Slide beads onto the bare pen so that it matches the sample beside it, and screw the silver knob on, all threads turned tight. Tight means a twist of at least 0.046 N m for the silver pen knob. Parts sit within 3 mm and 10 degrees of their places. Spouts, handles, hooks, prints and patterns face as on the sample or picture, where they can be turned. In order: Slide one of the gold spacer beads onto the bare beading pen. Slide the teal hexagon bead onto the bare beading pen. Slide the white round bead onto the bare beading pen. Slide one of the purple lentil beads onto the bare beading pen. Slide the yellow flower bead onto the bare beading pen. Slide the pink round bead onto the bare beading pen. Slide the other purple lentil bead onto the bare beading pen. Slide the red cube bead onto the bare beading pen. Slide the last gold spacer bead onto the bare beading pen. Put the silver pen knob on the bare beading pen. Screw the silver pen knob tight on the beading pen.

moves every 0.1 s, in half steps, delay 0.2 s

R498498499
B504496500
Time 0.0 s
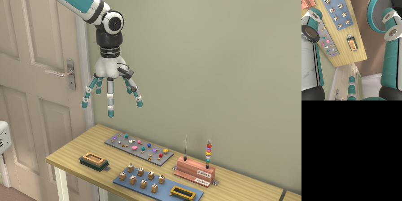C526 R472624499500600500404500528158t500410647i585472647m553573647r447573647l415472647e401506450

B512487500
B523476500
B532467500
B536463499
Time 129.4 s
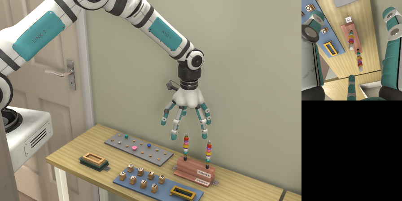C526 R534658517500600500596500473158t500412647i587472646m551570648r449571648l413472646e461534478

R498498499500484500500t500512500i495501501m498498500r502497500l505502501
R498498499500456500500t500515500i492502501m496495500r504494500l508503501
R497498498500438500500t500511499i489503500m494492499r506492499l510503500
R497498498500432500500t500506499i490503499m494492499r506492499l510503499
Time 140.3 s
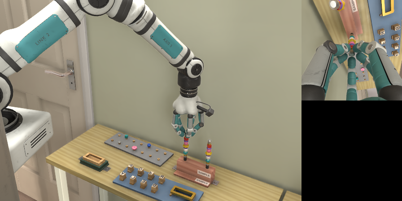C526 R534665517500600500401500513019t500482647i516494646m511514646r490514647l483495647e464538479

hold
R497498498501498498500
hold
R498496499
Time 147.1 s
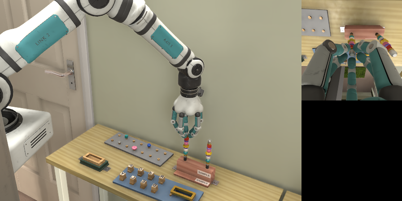C526 R534665517500600499516500401021t500482646i517494646m511515647r490515647l484494646e464538479

R497498498502394501500
R498498499501392498500
R498498499501392498500
R497496498500392500500
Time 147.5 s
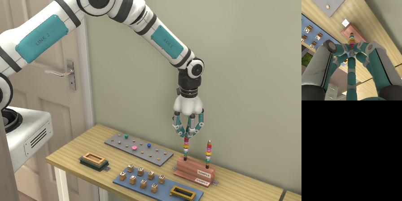C526 R534665517499600500582500443019t500483646i517494647m510514647r489514647l483494646e464538479

R497496498500394500500
R498498499500394500500
R498498499500392500500
R498498499500392500500
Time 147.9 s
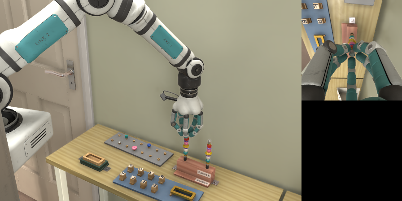C526 R534665517500600500598500520019t500483646i517495647m510514647r489514647l483494646e464538479

R498498499500394500500
R497498498501394498500
R497498498501392498500
R498498499498392499500
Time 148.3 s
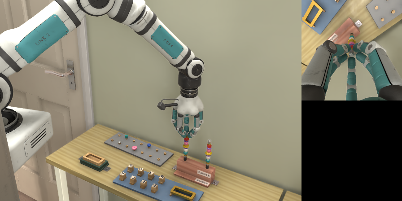C526 R534665517500600500554500584019t500483646i517495647m510514647r489514647l483494646e464538479

R498498499498392499500
R497498501500394500500
R497498498500394500500
R497498498500392500500
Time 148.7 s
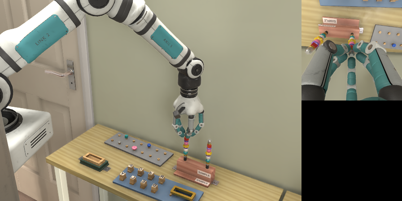C526 R534665517500600500477500597019t500483646i517495647m510514647r489514647l483494646e464538479

R498498499501392498500
R498498499501394498500
R497496498500394500500
R497496498498392499500
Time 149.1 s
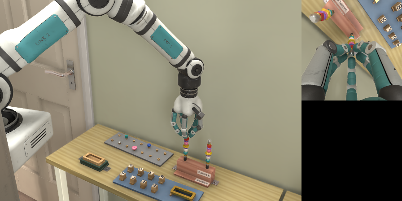C526 R534665517500600500414500551019t500483646i517495647m510514647r489514647l483494646e464538479

R498498499500412500500
R498498499500454500500
R498498499
hold
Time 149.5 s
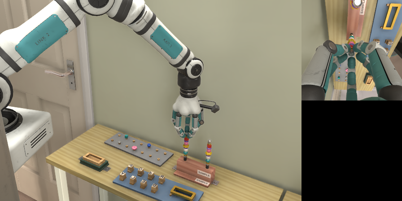C526 R534665517500600500402500479019t500483646i517495647m510514647r489514647l483494646e464538479

hold
R498498499500506500500t500503500i496501499m498498500r502498500l502501500
R499498497500510500500t500504500i494502499m497496500r503496500l504501500
R499498497500514500500t500505500i495502500r503496500
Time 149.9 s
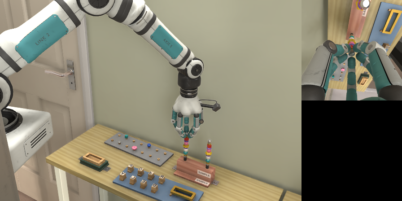C526 R534665517500600500404500473019t500483646i517495647m510514647r489514647l483494646e464538479

R498498499501526498500t500505500i495502500m497496500r503496500l504502500
R497498498501558498500t500505500i495502500m497496500r501499500l504502500
R496498499500588500500t500499499i500500499m500499499l502501500
R497498498502602501500t500503497i495502496m497495496r504494496l505501497
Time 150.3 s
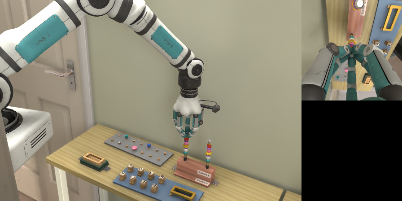C526 R535665517500600500401500485011t500487647i512496647m508511647r492511647l486495647e464538479

R498498499502606501500t500505496i492502494m495493494r506491494l507501495
R498498499500608500500i492503496m495494496r505492495
R498498499500608500500t500505498
R497498501500606500500l506502497
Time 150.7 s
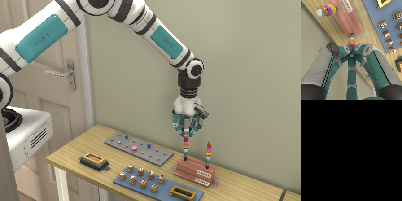C526 R534665516500600501416500554009t500487646i511496646m508510646r493511647l488496646e464538479

R497496498500606500500
R497496498500608500500
R498498499500608500500
R498498499500606500500
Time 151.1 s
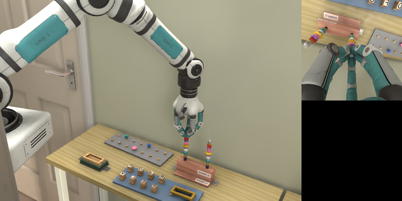C526 R534665517500600500480500598009t500488646i511496647m507510646r492510647l488496646e464538479

R498498499502606501500
R498498499503608499500
R498498499501608498500
R497496498500606500500
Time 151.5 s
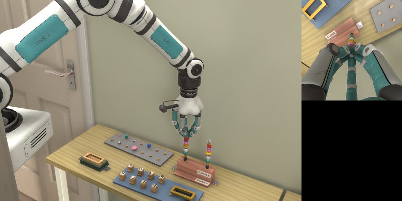C526 R534665517500600500557500583009t500488646i511496647m507510646r492510647l488496646e464538479

R497496498500606500500
R498498499500608500500
R498498499500608500500
R498498499502606501500
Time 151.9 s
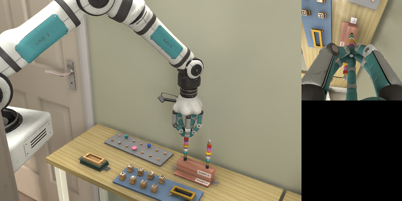C526 R534665517500600500599500517009t500488646i511496647m507510647r492510647l488496646e464538479

R497498498502606501500
R497498498500608500500
R498496499500608500500
R498496499500606500500l507501496
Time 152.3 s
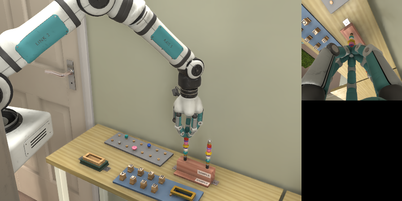C526 R534665517500600500581501441009t500488646i511496647m507510647r492510647l488496646e464538479

R497498498500606500500
R497498498500608500500
R498498499500608500500
R498498499500606500500
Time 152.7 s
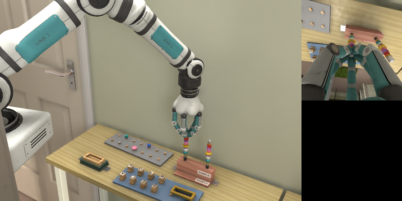C526 R534665517500600500514500401009t500488646i511496647m507510647r492510647l488496646e464538479

R497498498500606500500
R497496498500586500500
R498496499500546500500
hold
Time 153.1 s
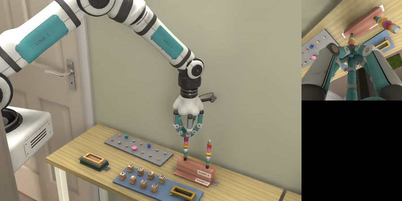C526 R534665517500600500438500421009t500488646i511496647m507510647r492510647l488496646e464538479

hold
R498498499498502499500t500504498i494503497m496496497r503495497l505501497
Rt500501499i498501499m499498499r501498499l502500499
Rt500499500i501500500m501500500r500501500l499500500
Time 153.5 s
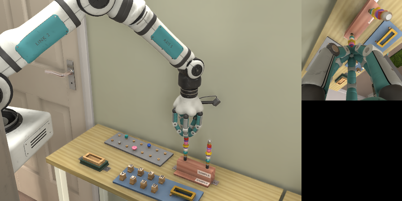C526 R534665517500600500424500435009t500488646i511496647m507510647r492510647l488496646e464538479

R498498499501496498500m501501500
R498498499501486498500t500499500i501500500r500501500l499500500
R497496498500472500500t500499500i501500500m500501500r499501500
R497496498500440500500t500497500i503499500m501502500r498502500l498499500
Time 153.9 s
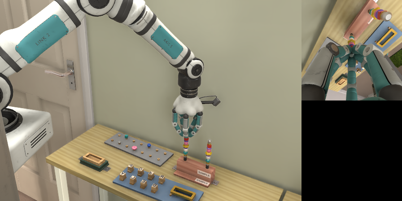C526 R535665517500600500424500435012t500486647i512496647m508511647r492512647l486495646e464538479

R498498499500410500500m502502500l497499500
R497498498500396500500i504499500m502502500r498502500
R497498498500392500500t500499500i502499500l499500500
R498498499500392500500t500499500
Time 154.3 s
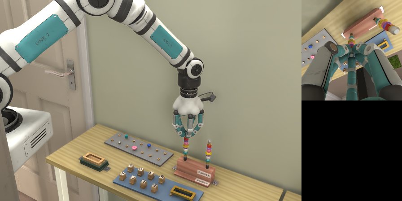C526 R535665517500600500457500410016t500484647i514495647m509512647r490513647l485495646e464538479

R498498499500394500500m500501500
R497498498500394500500r500500499
R497498498500392500500
R498496499500392500500
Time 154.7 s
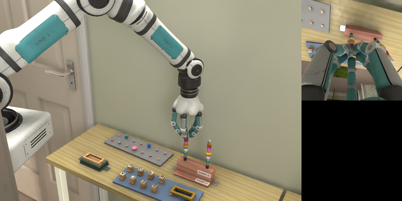C526 R535665517500600500535500406019t500483647i516495647m510514647r489514647l484495646e464538479

R498496499500394500500
R497498498498394499500
R497498498498392499500
R497498501500392500500
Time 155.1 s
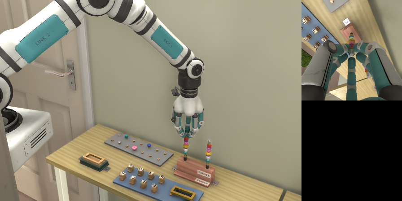C526 R534665517500600500592500460019t500483647i516495647m510514647r489514646l484495646e464538479

R497498501500392500500
R498498499500394500500
R498498499500394500500
R497498498500392500500
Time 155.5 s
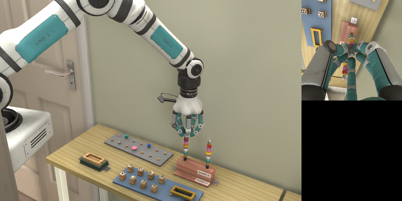C526 R534665517500600500592500539019t500483647i516494647m510514647r489514646l484495646e464538479

R497498498500392500500
R498496499500394500500
R498496499498394499500
R498498499498392499500
